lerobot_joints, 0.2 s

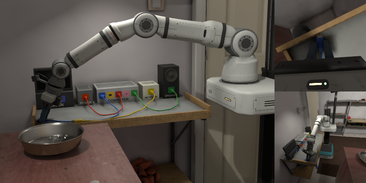R joints 8 73 48 -10 36 19, 867 -145 15, 38 -14 -92, -35 -94 0, 18. Torso joints 544. Base. Camera 834 1328 442, -23 -95 -22, -97 25 -3
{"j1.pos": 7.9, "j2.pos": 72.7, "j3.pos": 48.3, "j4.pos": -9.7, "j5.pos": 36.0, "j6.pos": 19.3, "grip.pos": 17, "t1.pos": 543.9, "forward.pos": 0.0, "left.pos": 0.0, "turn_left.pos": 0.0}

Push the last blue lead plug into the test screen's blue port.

{"j1.pos": 7.9, "j2.pos": 71.3, "j3.pos": 49.1, "j4.pos": -9.8, "j5.pos": 36.7, "j6.pos": 19.7, "grip.pos": 0, "t1.pos": 544.0, "forward.pos": 0.0, "left.pos": 0.0, "turn_left.pos": 0.0}
